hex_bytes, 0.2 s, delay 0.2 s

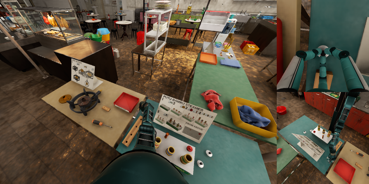R 67 838 541, 11 96 27, 63 14 -76, 11, tips 0 -13 152, 12 7 152, -12 7 152. Base. Camera 870, 0 72 69, 100 0 0

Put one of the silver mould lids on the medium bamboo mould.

83C7E871F800800800FFF800800800800800800800800800800800800
